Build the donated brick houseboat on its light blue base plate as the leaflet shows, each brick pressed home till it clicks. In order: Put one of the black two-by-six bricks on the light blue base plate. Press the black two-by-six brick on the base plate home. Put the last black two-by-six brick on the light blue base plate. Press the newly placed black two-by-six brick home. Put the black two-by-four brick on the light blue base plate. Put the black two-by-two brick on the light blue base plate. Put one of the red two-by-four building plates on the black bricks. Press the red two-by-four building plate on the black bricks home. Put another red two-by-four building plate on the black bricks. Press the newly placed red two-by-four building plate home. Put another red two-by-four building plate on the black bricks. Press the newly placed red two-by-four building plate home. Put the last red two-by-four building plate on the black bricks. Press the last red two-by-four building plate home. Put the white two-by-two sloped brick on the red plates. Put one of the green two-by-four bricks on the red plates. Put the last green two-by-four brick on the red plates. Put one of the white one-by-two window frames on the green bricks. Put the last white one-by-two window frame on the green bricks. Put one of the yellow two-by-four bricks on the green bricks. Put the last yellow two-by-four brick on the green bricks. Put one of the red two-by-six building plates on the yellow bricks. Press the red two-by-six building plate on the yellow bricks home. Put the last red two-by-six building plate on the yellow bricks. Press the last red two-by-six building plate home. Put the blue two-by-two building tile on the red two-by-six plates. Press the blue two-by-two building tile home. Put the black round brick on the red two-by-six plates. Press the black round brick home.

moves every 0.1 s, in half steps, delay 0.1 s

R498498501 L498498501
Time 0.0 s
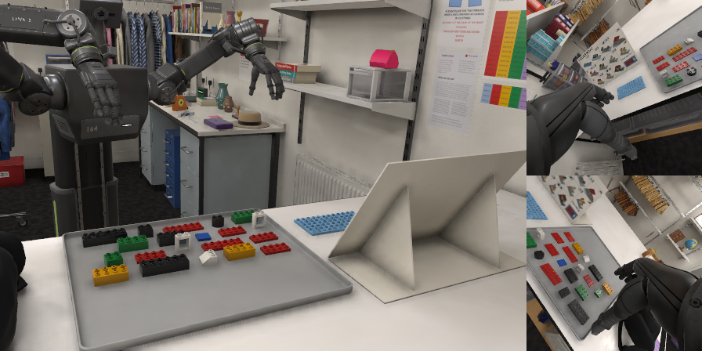C517 R416548496500600500569500428081t513490603i518589604m503590605r489590602l476588586e324505517 L502543589500600500431500572081t513510603i518411604m503411605r489410602l476412586e469507680

R498494501 L498494501
R498484501e502484499 L498484501e501484497
R497468503e502468499 L496468501e501468497
R497450503e502452499 L497450503e499452498
R497436503e503446501 L497436503e499444496
R496436501e503446501 L497436503e499444496
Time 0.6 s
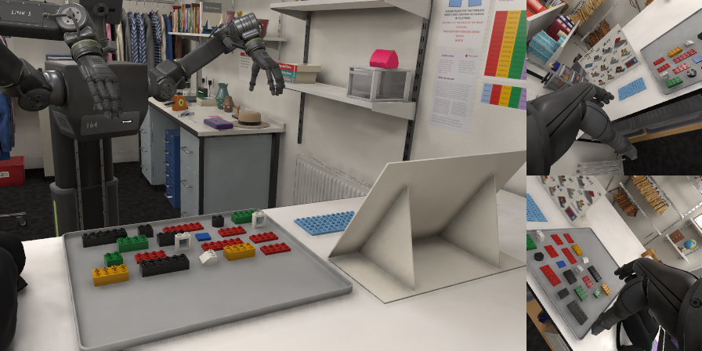C517 R416543496500600500569500428081t513490603i518589604m503590605r489590602l476588586e324501517 L502539589500600500431500572081t513510603i518411604m503411605r489410602l476412586e469503680

R498442501e503446501 L498440501e500446496
R498448501e502448499 L498448501e501448497
R498448501e504448499 L498446501e501446497
R498446501e502448499 L498446501e501446497
R496446501e502448499 L496446501e501446497
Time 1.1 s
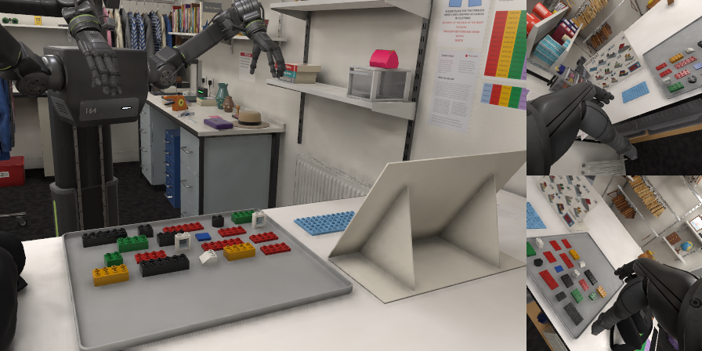C517 R416531496500600500569500428081t513490603i518589604m503590605r489590602l476588586e324489517 L502526589500600500431500572081t513510603i518411604m503411605r489410602l476412586e469491680

R496446501e502448499 L496448501e501446497
R497448503e502448499 L497448503e501446497
R499456503e503450497 L499456503e502450499
R498470501e503462497 L499470503e504462499
R498486501 L498486501
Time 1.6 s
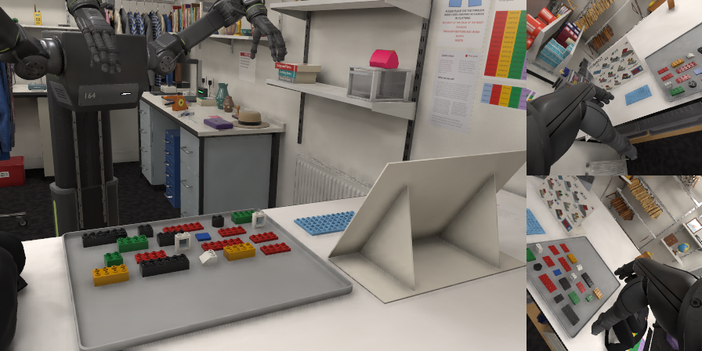C517 R416520496500600500569500428081t513490603i518589604m503590605r489590602l476588586e324478517 L502515589500600500431500572081t513510603i518411604m503411605r489410602l476412586e469480680

hold
hold
hold
hold
hold
B503504499
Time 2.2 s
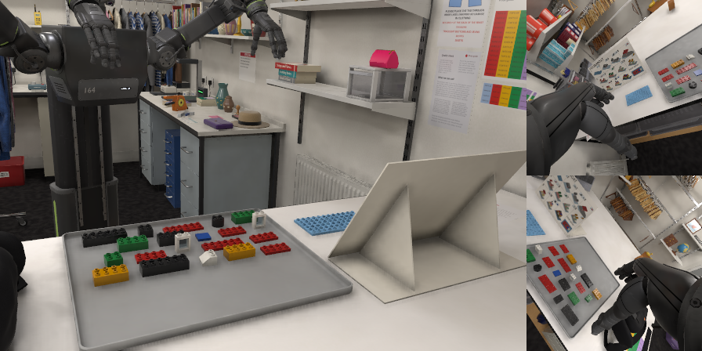C517 R416518496500600500569500428081t513490603i518589604m503590605r489590602l476588586e324476517 L502514589500600500431500572081t513510603i518411604m503411605r489410602l476412586e469478680

B508511498
B514519496
B519527494
B524535492
B529541490
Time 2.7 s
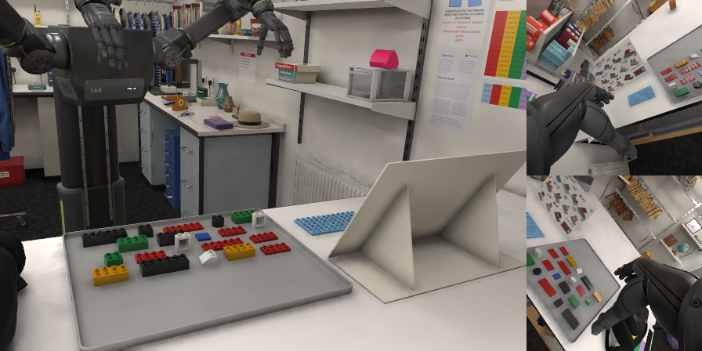C517 R422518496501600500568500427081t513490603i518589604m503590605r489590602l476588586e331475518 L508513588500600500431500573081t513510603i518411604m503411605r489410602l476412586e478478680

B534547489
B537551488
B540555488
B542558487
B543560486
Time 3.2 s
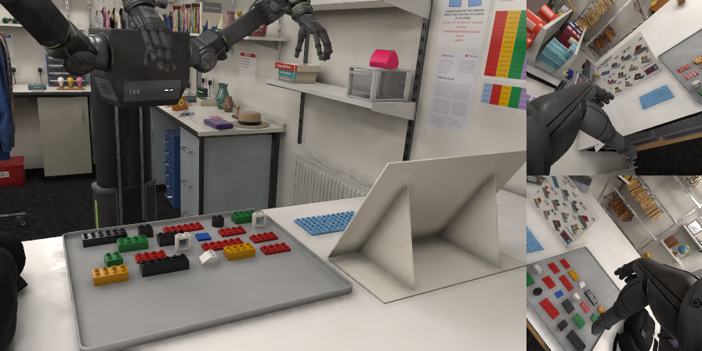C517 R447518498500600500566500425081t513490603i518589604m503590605r489590602l476588586e356476524 L537514587500600500434500575081t513510603i518411604m503411605r489410602l476412586e510478679

B543559486
B542558487
B540556487
B538554488
B535549489
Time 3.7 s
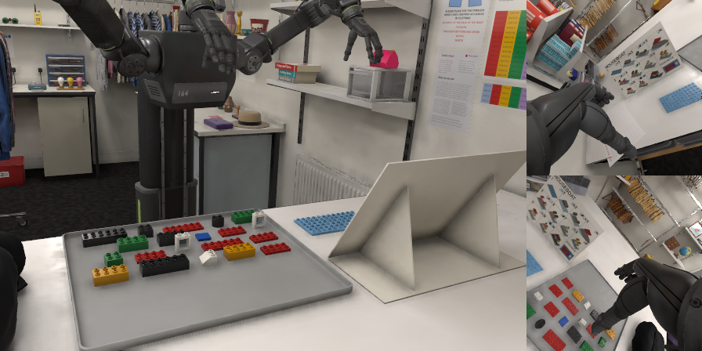C517 R479518499500600500562500421081t513490603i518589604m503590605r489590602l476588586e388475529 L573514583500600500438500578081t513510603i518411604m503411605r489410602l476412586e549478677

B532544490
B527537491
B522531493
B516523495
B511515497
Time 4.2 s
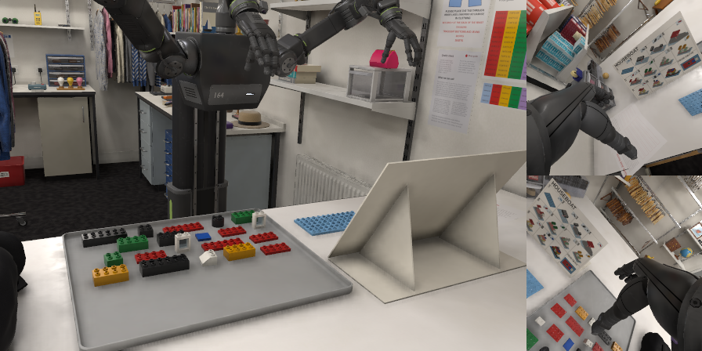C517 R501518499500600500559500419081t513490603i518589604m503590605r489590602l476588586e410476531 L598514580500600500441500581081t513510603i518411604m503411605r489410602l476412586e576478674

hold
hold
hold
B500500500
Rr500495501l500499500
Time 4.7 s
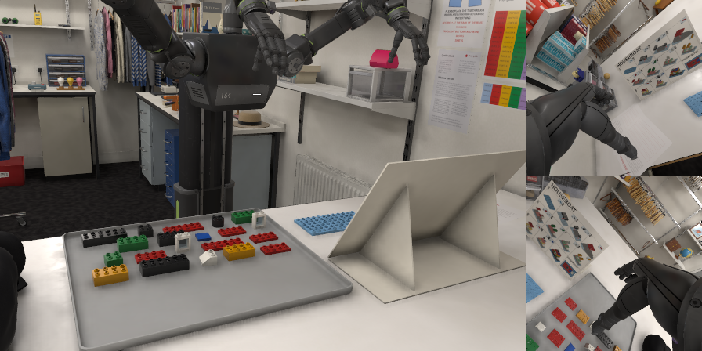C517 R503518499500600500559500419081t513490603i518589604m503590605r489590602l476588586e414476532 L601513579500600500441500581081t513510603i518411604m503411605r489410602l476412586e581478673

Ri501500500m501500500r500472498l501485506
Ri502500500m502500500r501448478l504459500
Rr502454460l506448478
Rr501476459l504464462
Rr501494478
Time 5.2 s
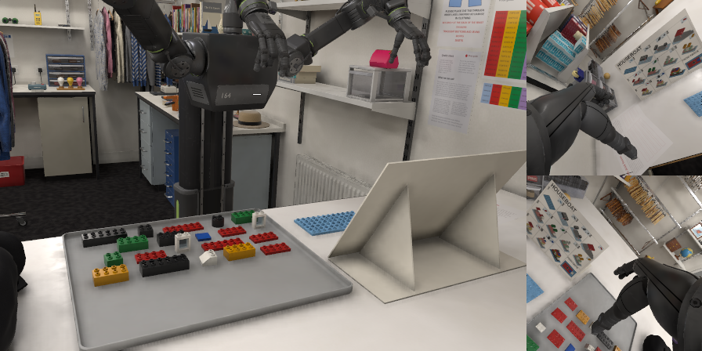C517 R504518499500600500559500419081t513490603i519589604m505590605r491539581l481545585e415475532 L602514579500600500441500581081t513510603i518411604m503411605r489410602l476412586e581478673

Rl500500485
Rr500500496l501500495
R496498501t500505501i500492501m500495500l501500496
R485492501t500510501i500487501m500489500
R465498498500502500500t500512501i500487500m500488500r500500499
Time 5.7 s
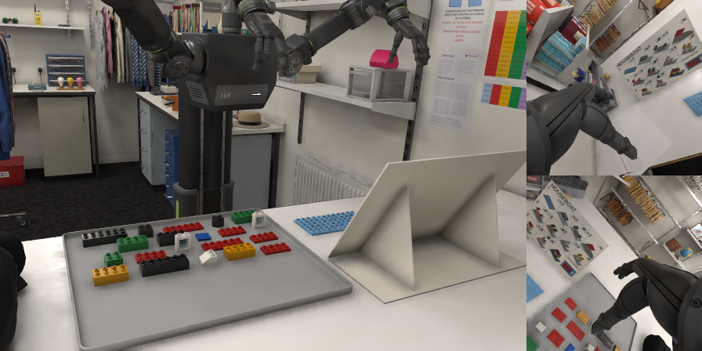C517 R504518499500600500559500419081t513491604i520587605m505588605r492534557l482533552e415476532 L601514579500600500441500581081t513510603i518411604m503411605r489410602l476412586e581478673

R443520496t500513500i500489500m500488500
R422550493500504500500t500512500i500494500m500488500
R408576490500504500500t500505500i500495500m500493500
R401590488500506500500t500506500i500495500m500495500
R399598487i500498500m500499500
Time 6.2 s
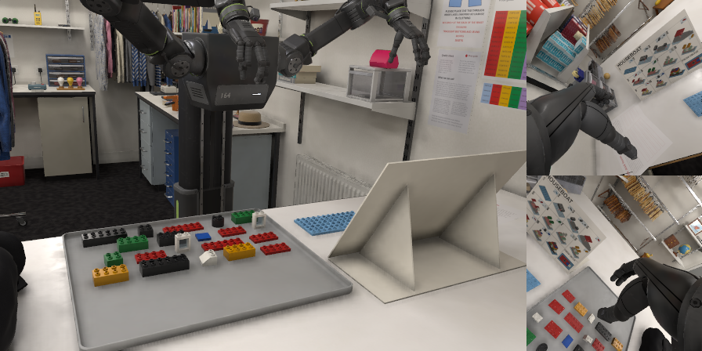C517 R492524497500600500557499418049t513508605i520570605m505570605r492534556l482533550e404482532 L601514579500600500441500581081t513510603i518411604m503411605r489410602l476412586e581478673

R400598489500506500500t500513499i500495500m500494499r500500498l500500498
R400600491t499500500i500499500m500499500r500500499l500499500
R400598491501506502500t500498500m500499500l500500501
R398600492r500500501l500500501
R398600492501506502500
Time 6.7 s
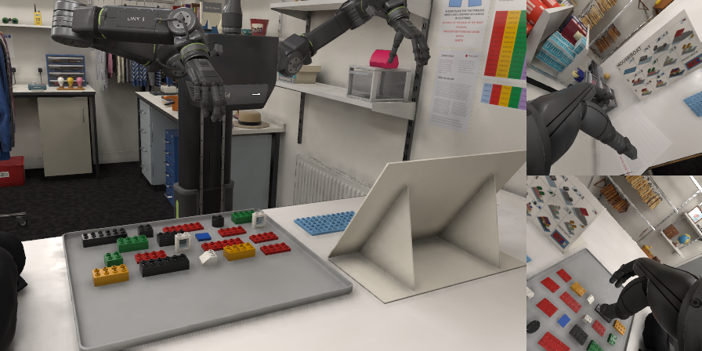C517 R471545494501600500554499416040t512513604i520566605m505566605r492534555l482532550e385503535 L601514579500600500441500581081t513510603i518411604m503411605r489410602l476412586e581478673

R400600491e446652559
R400600489501506502500e453646574
R398600490501506502500e465628582
R398600490501506502500e473608585
R398600490499506503500e476586588
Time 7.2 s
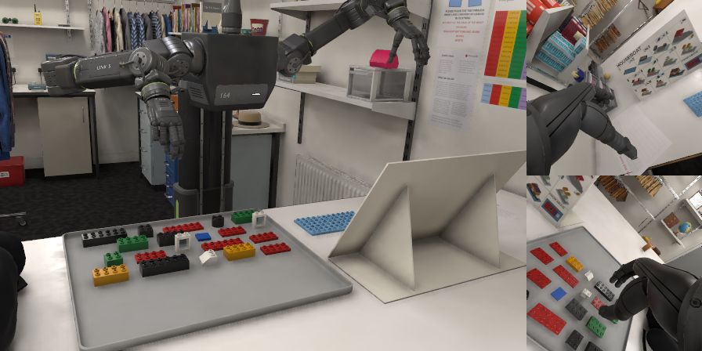C517 R450567491501600500551500414042t513512604i520566605m505566605r492534555l482533550e373535549 L601513579500600500441500581081t513510603i518411604m503411605r489410602l476412586e581478673

R398600490499506503500
R397598488499506503500
R400598489501506502500
R407598491500506500500
R420592492500506500500
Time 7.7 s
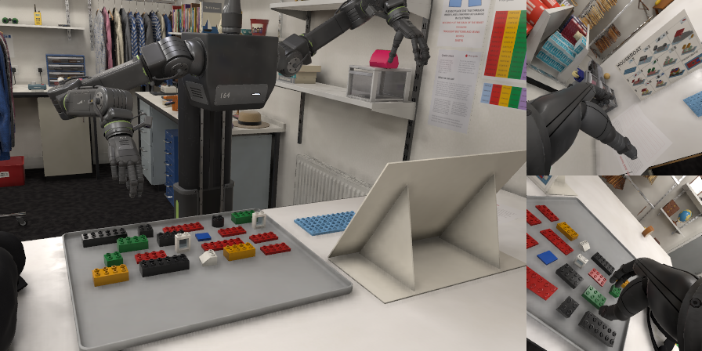C517 R429588489501600500548500412042t513512604i520566605m505566605r492534555l482533550e369551566 L601514579500600500441500581081t513510603i518411604m503411605r489410602l476412586e581478673

R438584496
R456570497499504503500
R474554499
R487538501
hold
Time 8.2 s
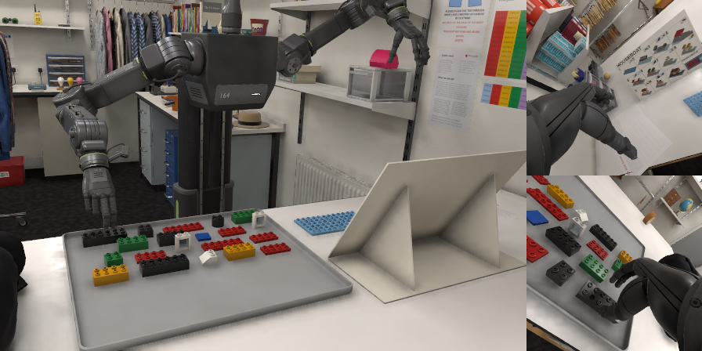C517 R416606487500600500545500411042t513512604i520566605m505566605r492534555l482533550e369556573 L601514579500600500441500581081t513510603i518411604m503411605r489410602l476412586e581478673

hold
R499500503
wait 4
R500496504
hold
hold
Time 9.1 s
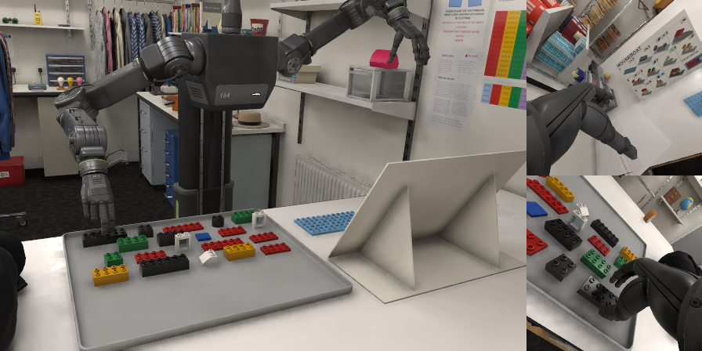C517 R415608487500600500545500411042t513512604i520566605m505566605r492534555l482533550e370556573 L601514579500600500441500581081t513510603i518411604m503411605r489410602l476412586e581478673

hold
R498506501e499498498
R496514500e499498498
R494522500
R496522501
R499518503
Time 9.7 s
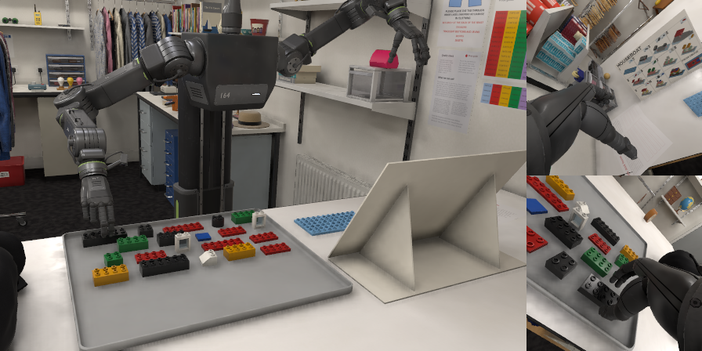C517 R415610487500600500545500411042t513512604i520566605m505566605r492534555l482533550e370556573 L601514579500600500441500581081t513510603i518411604m503411605r489410602l476412586e581478673

R499514503
hold
hold
R501500502
Rt500503500i500497500m500497500
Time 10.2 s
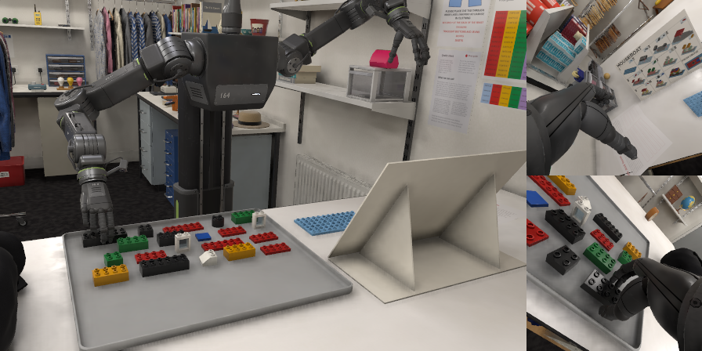C517 R415613487500600500545500411042t513512604i520566605m505566605r492534555l482533550e370557573 L601514579500600500441500581081t513510603i518411604m503411605r489410602l476412586e581478673

Rt500506500i500495500m500495500
Rm500495500
R499498503499500498500t500505500i500495500m500495500
Rt500504500i500495500m500495500
Rt500504500i500495500m500495500
Rt500504499i500498499m500498499
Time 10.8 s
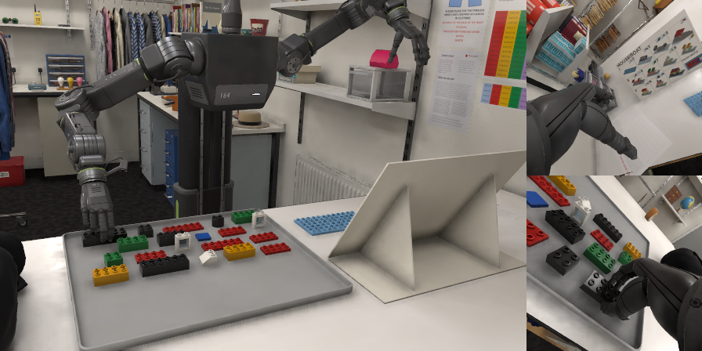C517 R415613487501600500545500411030t513518605i520560605m505560605r492534555l482533550e370557573 L601514579500600500441500581081t513510603i518411604m503411605r489410602l476412586e581478673

Rt501516496i499494498m500494497r500500498l500500498
Rt502527491i499489496m500489495l501500498
Rt503529489i499486496m499487495r500500497l501500498
Rt503529490i499485496m499486495l501500498
Rt503528490r500500498
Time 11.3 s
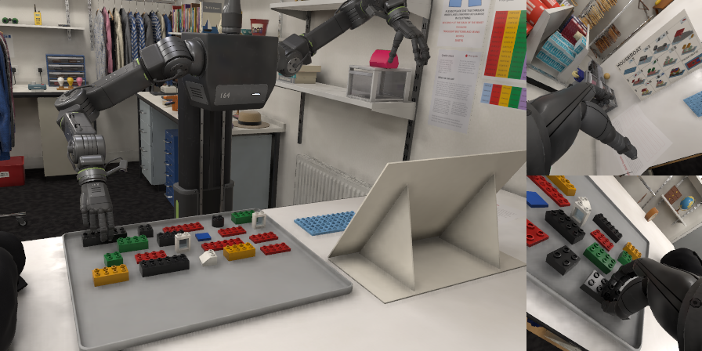C517 R415613487501600500545500411026t513520604i520559605m505559605r492534553l483533548e370557573 L601514579500600500441500581081t513510603i518411604m503411605r489410602l476412586e581478673

Rr500500498l500500498
Rr500500498l500500498
hold
Rr500500498l500501498
R501496502
R501484502
R501466502i498486496r500501499l500501499
R508442505
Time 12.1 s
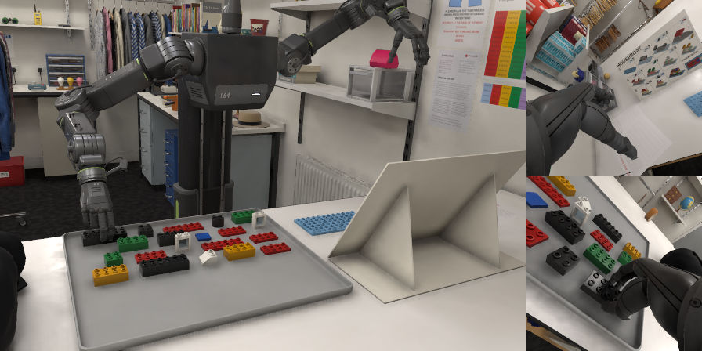C517 R415613487501600500545500411026t513520604i520558605m505558605r492533549l482534544e370557573 L601514579500600500441500581081t513510603i518411604m503411605r489410602l476412586e581478673

R521426509
R555430522
R589446532r500501499l500501499
R616468541500502500500
R628484543
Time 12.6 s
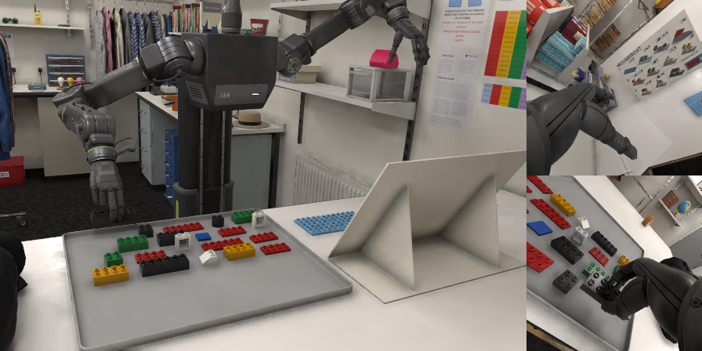C517 R422600490501600500545500411026t513520604i520558605m505558605r492535548l482535543e369555572 L601513579500600500441500581081t513510603i518411604m503411605r489410602l476412586e581478673

R632494544e527510443
R632496544r499501499
R631498546
R633498546e561530425
R633498546e573530421
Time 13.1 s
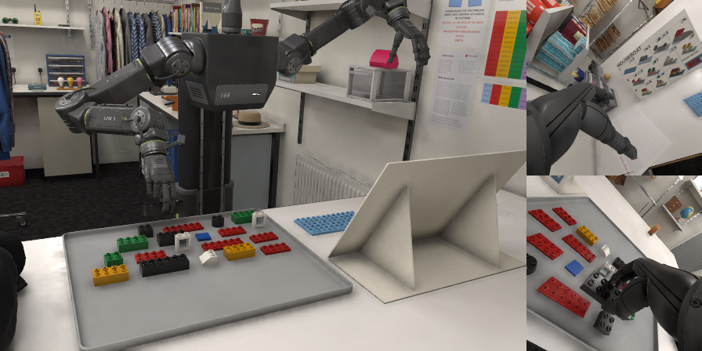C517 R450598499500600500544500410026t513520604i520558605m505558605r491536547l482536543e376558560 L601514579500600500441500581081t513510603i518411604m503411605r489410602l476412586e581477673

R632498544e583528419
R625496542e589526425
R621496542501500497500e587494409
R616496539e588448387
R609498538e595408374
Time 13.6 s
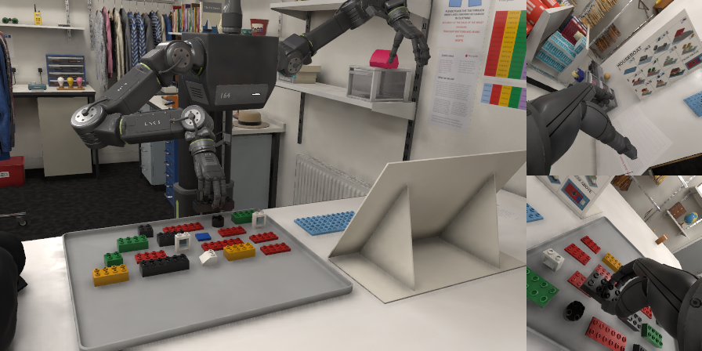C517 R478598508500600500543500410026t513520604i520558605m505558605r491536547l482536543e393564544 L601514579500600500441500581081t513510603i518411604m503411605r489410602l476412586e581478673

R603500535e606388378
R609500538502502499500e632388392
R617498539e655396413
R625496540e669410438
R628494539e671428465
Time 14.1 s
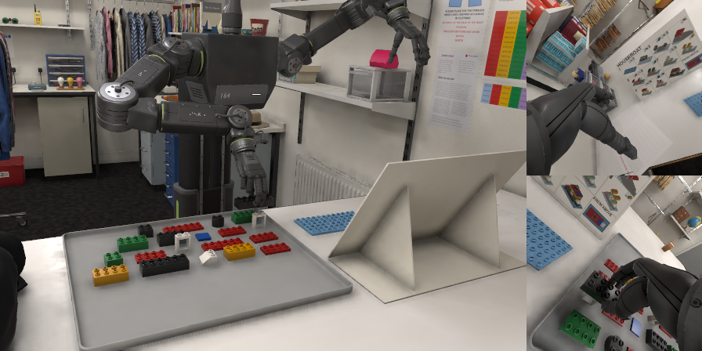C517 R502599516501600500543500409026t513520604i520558605m505558605r491536547l482536543e418544520 L601514579500600500441500581081t513510603i518411604m503411605r489410602l476412586e581478673

R630496543498500501500e668444487
R630496544e665450506
R629496547500500500500e662448522
R629498545e657442536
R623504541e645454550
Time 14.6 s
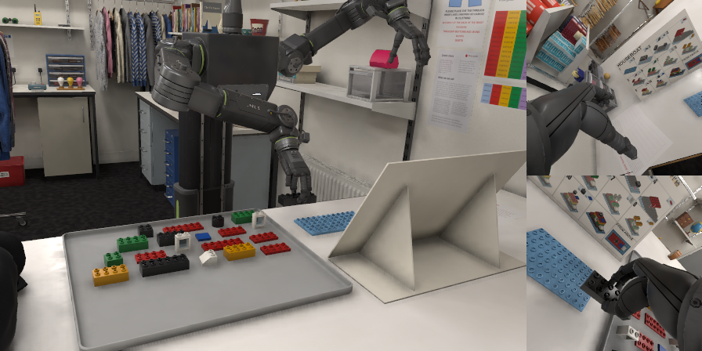C517 R530598525500600500542500409026t513520604i520558605m505558605r491536547l482536543e453531517 L601514579500600500441500581081t513510603i518411604m503411605r489410602l476412586e581478673

R610514537499502498500e624482556
R587530531e592512551
R560544522e563534542
R532544511e536534527
R513536506
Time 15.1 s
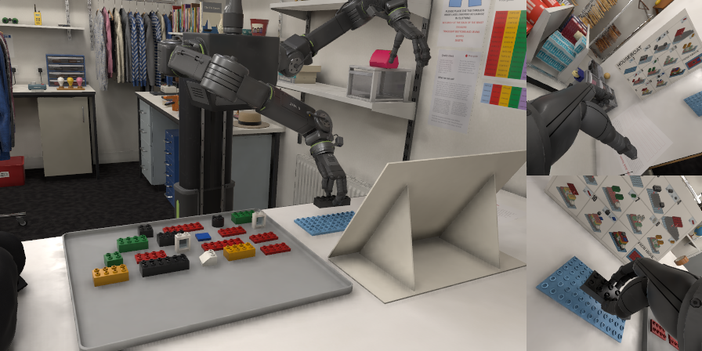C517 R553603533500600500541500409026t513520604i520558605m505558605r491536547l482536543e478528527 L602514579500600500441500581081t513510603i518411604m503411605r489410602l476412586e581478673

R499524503
hold
hold
hold
hold
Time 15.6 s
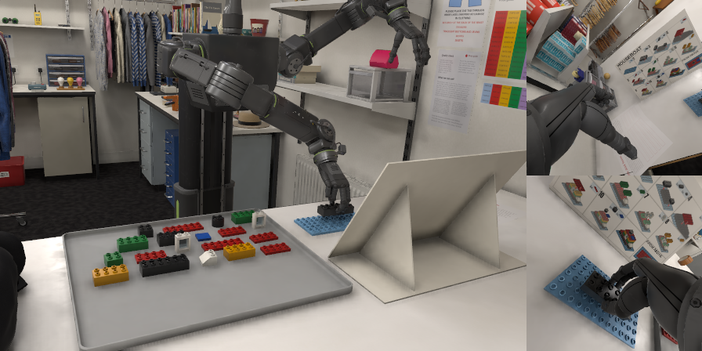C517 R554608533501600500541499409026t513520604i520558605m505558605r491536547l482536543e480531529 L601514579500600500441500581081t513510603i518411604m503411605r489410602l476412586e581478673

hold
hold
hold
R496498500
hold
R496498500t504529489
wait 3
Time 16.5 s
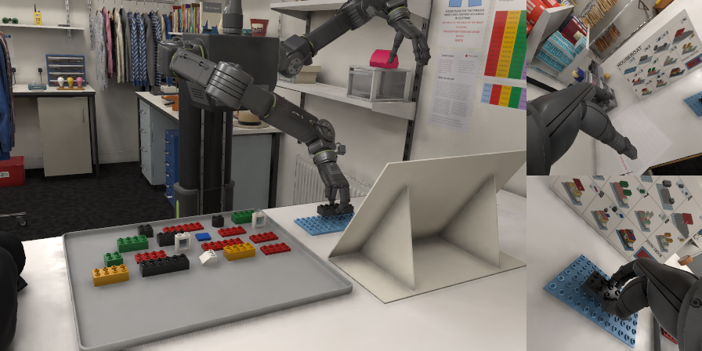C517 R554608533501600500541499409026t513520604i520558605m505558605r491536547l482536543e480531529 L601514579500600500441500581081t513510603i518411604m503411605r489410602l476412586e581478673

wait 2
R487502501500498500500
R479506502501496502500
R479514502
R485520501
R494520500
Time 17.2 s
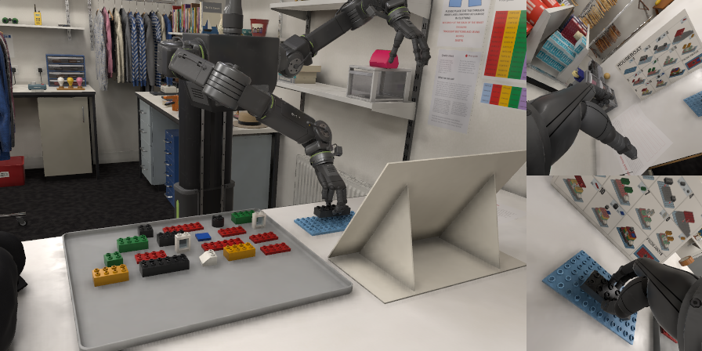C517 R552609533500600500543500410026t513520604i520558605m505558605r491536547l482536543e478531528 L601514579500600500441500581081t513510603i518411604m503411605r489410602l476412586e581478673

R497516499
R498512501
R496512501
R496512501
R496512501t502528489i498484495
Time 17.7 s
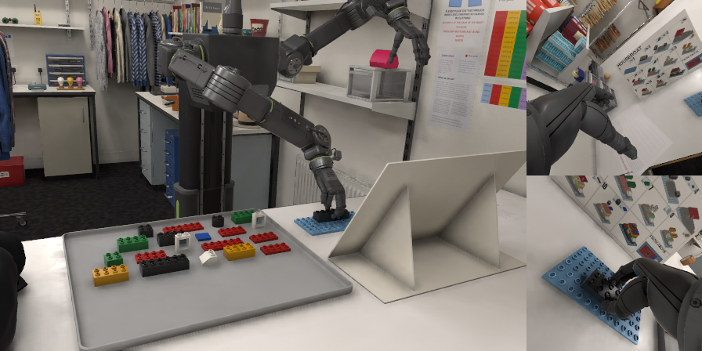C517 R552612533500600500543500410026t513520604i520558605m505558605r491536547l482536543e478534529 L601514579500600500441500581081t513510603i518411604m503411605r489410602l476412586e581478673

R496512500
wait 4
R496504500
R496500501t502522493i499489497m500490497
Rt501508498i500496499m500497499
R496500501t500499500i500501500m500501500
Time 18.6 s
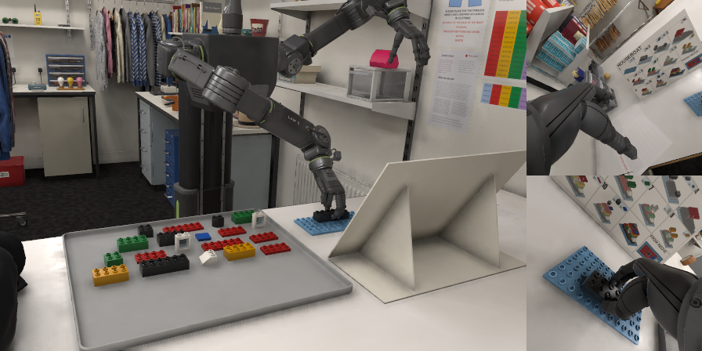C517 R552612533500600500543500410026t513520604i520558605m505558605r491536547l482536543e478534529 L601514579500600500441500581081t513510603i518411604m503411605r489410602l476412586e581478673

Rt500499500i500501500
Rt500499500i500502500m500502500
Rt500498500i500502500m500502500
Rt500494500i500505500m500505500r500499501l500499501
Rt500495500i500505500m500505500l501498502
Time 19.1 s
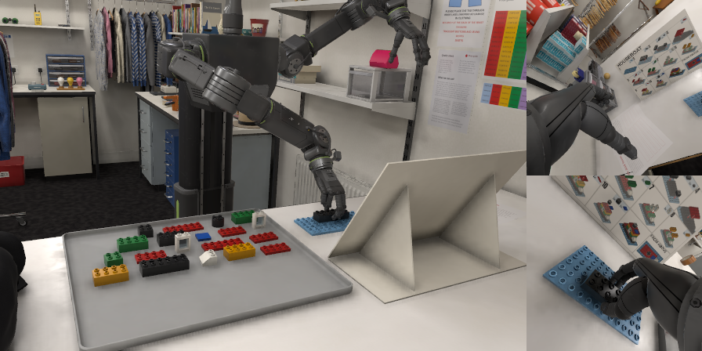C517 R552613533500600500543500410032t513517604i520562605m505561605r491536547l482535543e478534529 L601514579500600500441500581081t513510603i518411604m503411605r489410602l476412586e581478673

Rt500497500i500503500m500503500r500500504l501497503
Rr500499504l501499504
Rt500501500r500499506
Rl500500503
Rr500500503l500499502
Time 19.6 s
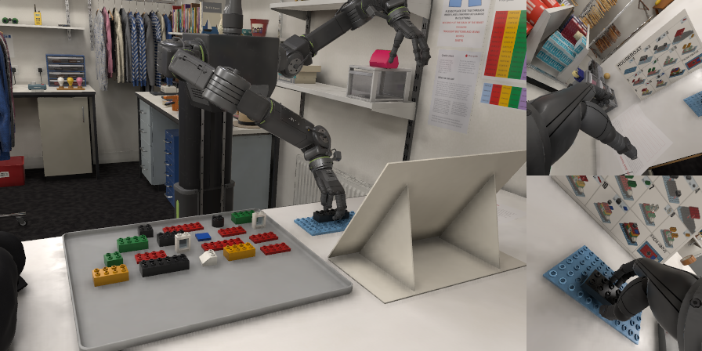C517 R552613533500600500543500410040t513513604i520565605m505565605r491534553l482533547e478534529 L601514579500600500441500581081t513510603i518411604m503411605r489410602l476412586e581478673

Rr500500502l500500501
Rl500500501
Rl500500501
R496496500
R496482500
R498468501
R503466503e504476499
